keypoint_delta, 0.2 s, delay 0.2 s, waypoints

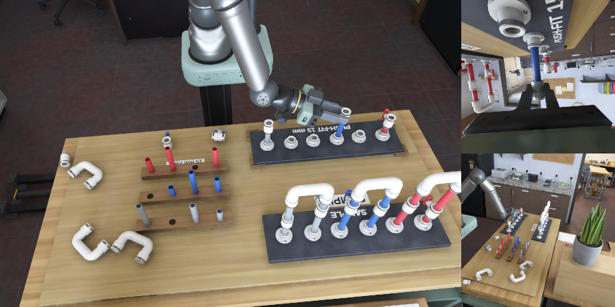R 279 675 630, 95 25 -17, 18 0 98, 23. Base. Camera 803, -3 80 60, 100 4 0

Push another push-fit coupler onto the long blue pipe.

R500498500498502488502501512 B500499500
